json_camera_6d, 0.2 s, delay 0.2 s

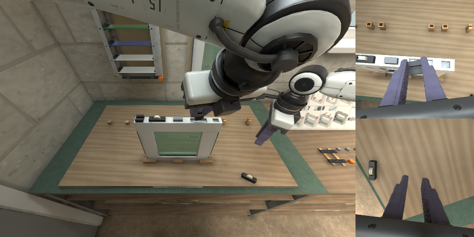R 327 82 503, 0 69 72, 50 -62 60, 25. L 59 -20 353, -11 23 97, 98 -14 14, 23. Base. Head 0 46. Camera 568, 0 -70 -72
{"right": {"position": [0.327, 0.082, 0.503], "rotation": [-0.864, -0.364, 0.349, 0.504, -0.624, 0.597], "gripper": 0.025}, "left": {"position": [0.059, -0.020, 0.353], "rotation": [-0.165, -0.963, 0.211, 0.980, -0.137, 0.144], "gripper": 0.023}, "base": [0.000, 0.000, 0.000], "head": [-0.006, 0.800]}

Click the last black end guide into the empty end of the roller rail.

{"right": {"position": [0.327, 0.082, 0.503], "rotation": [-0.864, -0.364, 0.348, 0.504, -0.624, 0.597], "gripper": 0.025}, "left": {"position": [0.121, -0.022, 0.374], "rotation": [0.004, -0.976, 0.217, 1.000, 0.003, -0.003], "gripper": 0.000}, "base": [0.000, 0.000, 0.000], "head": [-0.006, 0.800]}
